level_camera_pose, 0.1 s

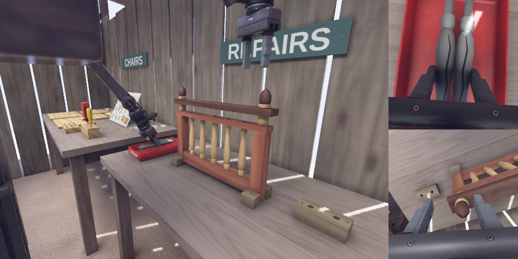R 166 -45 553, 0 100 0, -44 0 90, 60. L -222 352 1067, 39 87 31, 63 0 -77, 50. Base. Camera 406, 0 25 97, 100 0 0
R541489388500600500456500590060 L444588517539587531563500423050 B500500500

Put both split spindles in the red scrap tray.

L444593517539587532563500423010
